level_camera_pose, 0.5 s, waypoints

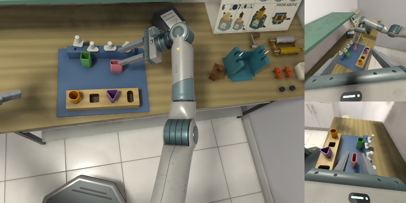R 2 789 452, -78 63 -3, -4 0 100, 47. L -292 554 243, 70 51 50, 60 -4 -80, 128. Base. Camera 1773, 15 94 32, 99 -16 0
R500697363422563497496500600047 L427639311570551550560496420128 B500500500

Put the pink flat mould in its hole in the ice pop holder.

R493715363423564497496500600047 L427638311570551550560496420128
